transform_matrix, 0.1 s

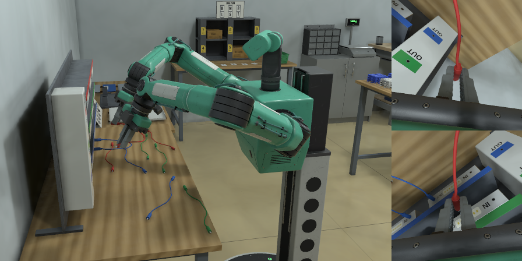R 641 -100 316, 48 10 -87, 33 90 29, 12. L 624 151 319, 49 -3 -87, -45 85 -28, 11. Base. Camera 632 1466 822, -18 -92 -33, -98 19 0
right matrix: -0.811 0.330 0.482 0.641 0.427 0.899 0.103 -0.100 -0.399 0.289 -0.870 0.316; gripper: 0.012
left matrix: -0.749 -0.447 0.490 0.624 -0.528 0.849 -0.033 0.151 -0.401 -0.283 -0.871 0.319; gripper: 0.011
base: 0.000 0.000 0.000

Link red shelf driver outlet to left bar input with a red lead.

right matrix: -0.873 0.172 0.457 0.652 0.296 0.930 0.217 -0.094 -0.388 0.324 -0.863 0.361; gripper: 0.000
left matrix: -0.841 -0.251 0.479 0.641 -0.371 0.912 -0.174 0.131 -0.393 -0.324 -0.861 0.363; gripper: 0.000
